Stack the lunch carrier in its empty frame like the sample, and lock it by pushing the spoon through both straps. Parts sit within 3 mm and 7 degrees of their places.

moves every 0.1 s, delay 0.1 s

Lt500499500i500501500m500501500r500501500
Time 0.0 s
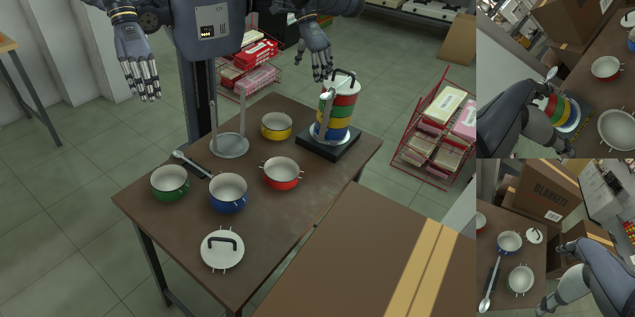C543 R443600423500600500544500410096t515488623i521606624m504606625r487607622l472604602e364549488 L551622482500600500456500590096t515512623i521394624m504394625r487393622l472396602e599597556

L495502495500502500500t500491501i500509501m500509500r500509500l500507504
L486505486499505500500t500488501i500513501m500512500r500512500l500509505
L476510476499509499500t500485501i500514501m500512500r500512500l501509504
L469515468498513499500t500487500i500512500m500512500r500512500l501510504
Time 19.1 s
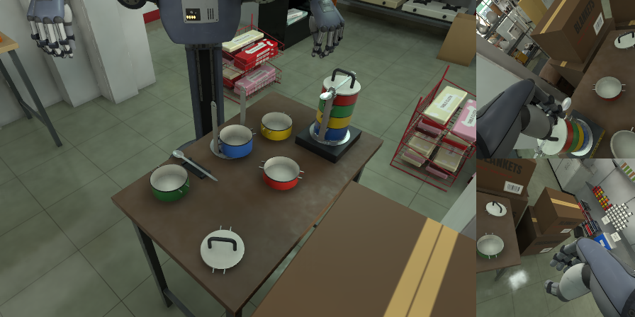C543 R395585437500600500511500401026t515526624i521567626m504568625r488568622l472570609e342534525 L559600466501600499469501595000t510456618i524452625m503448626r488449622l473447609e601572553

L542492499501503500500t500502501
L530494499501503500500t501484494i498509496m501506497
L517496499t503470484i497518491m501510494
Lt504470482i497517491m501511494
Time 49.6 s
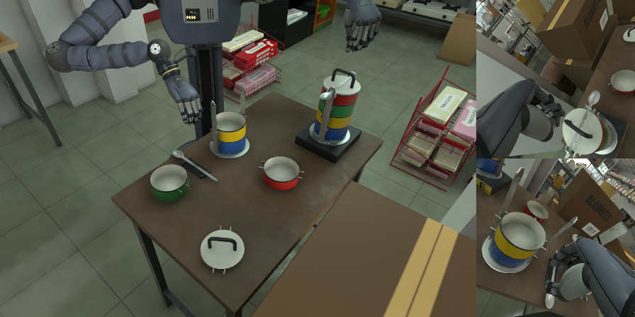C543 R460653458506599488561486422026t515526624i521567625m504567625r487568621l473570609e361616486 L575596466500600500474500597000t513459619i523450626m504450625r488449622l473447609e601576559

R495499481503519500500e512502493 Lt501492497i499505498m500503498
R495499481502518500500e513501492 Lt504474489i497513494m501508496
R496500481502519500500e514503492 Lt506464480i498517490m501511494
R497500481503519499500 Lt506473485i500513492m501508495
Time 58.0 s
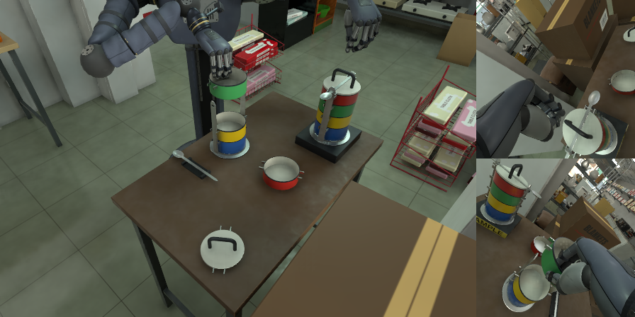C543 R486623475511598486569482430000t520541623i521554626m504546623r488545620l475548609e394610469 L575596466500600500474500597000t513462620i523449626m503450625r488449622l473447609e601576559

R500509500 Lt503481493i498512495m501506497
R500509500 Lt506466483i497520489m501510494
R499512501 Lt506468482i497518490m501510494
R499519500m499492495l499499500 Lt504479489i498512494m501507496
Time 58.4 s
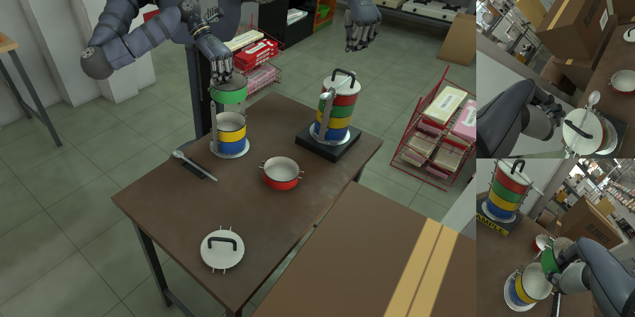C543 R486628475511598486569483430000t520541623i521554626m506547623r488545620l475548609e393613471 L575596466500600500474500597000t513454619i521454624m503451624r488449622l473447609e601576559

R500526500 Lt504488493i501508496m502505497
R500533500 Lt503496497i503505499m502503499
R500537500e489517511 Lt502504500i504500500m500502499
R499535500 Lt500510503i500495502m500500501
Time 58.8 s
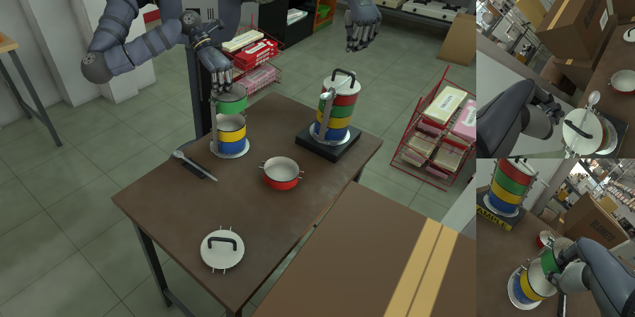C543 R486638475511598486569483430000t521541623i521554626m507547623r488545620l474548609e390618474 L575596466500600500474500597000t513455618i523453624m504450625r488449622l473447609e601576559

R499528500 Lm500499500
R500517501l500498499
Lt502490496i499505498m500503498
Lt504473487i497516492m501508496
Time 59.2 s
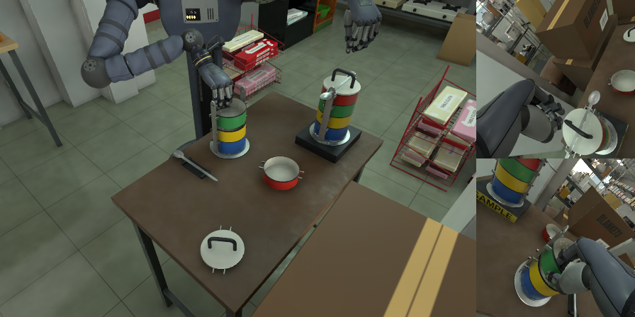C543 R486650475511598486569483430000t521541623i521554626m507547623r488545620l474548609e387624478 L575596466500600500474500597000t513464621i523449626m504450625r488449622l473447609e601576559

Lt506464480i497521488m501511494
Lt505474486i500516491m501508495
Lt504482491i502512495m499506497
R499500500 Lt503491495i503508497m498505497
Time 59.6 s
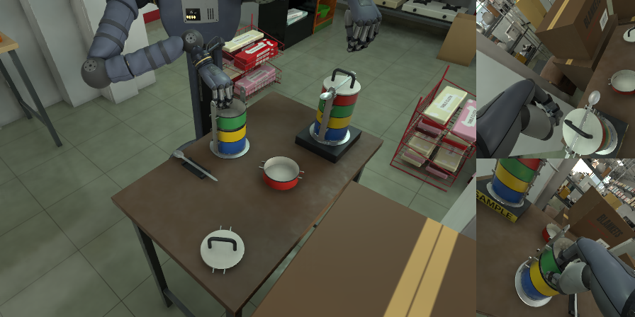C543 R486650475511598486569483430000t521541623i521554626m507547623r488544620l474548609e387624478 L575597466500600500474500597000t512455619i519451624m505450625r488449622l473447609e601576559

R499501500 Lt502500499i503503500m500502499
R499503500 Lt500508502i500497501m500500501
R500505500 Lt500510503i499495502m500499501
R500505500
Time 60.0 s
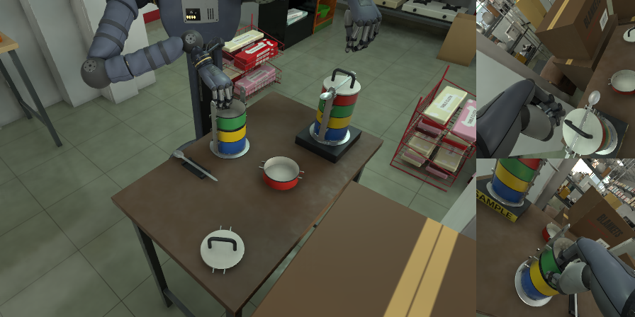C543 R486651475511598486569483430000t521541623i521554626m507547623r488544620l474548609e387624478 L575597466500600500474500597000t513459619i523451625m504450625r488449622l473447609e601576559

R500503500 Lt501492497i499505498m501503498
Lt504473488i497517492m501508495
R500500500 Lt506464480i497522488m501511494
Lt505474486i500516491m501508495
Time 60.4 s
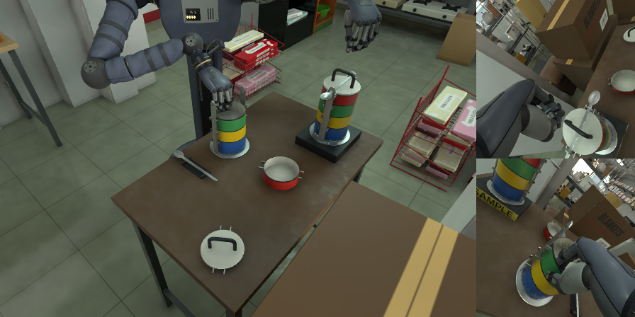C543 R486652475511598486569483430000t521541623i521554626m507547623r488544620l474548609e386625478 L575596466500600500474500597000t512456619i518452625m504452624r488449622l473447609e601576559

Lt505482491i502513494m500506497
Lt503491495i503507497m499504498
Rt497522489i499484492m498494496r501498499l501499500 L496501498t503494496i504506498m499503498
Rt498504499i500497499m500499500r500499500l500499500 L487505493t502504499i503498501m500495500r500494500l499494500
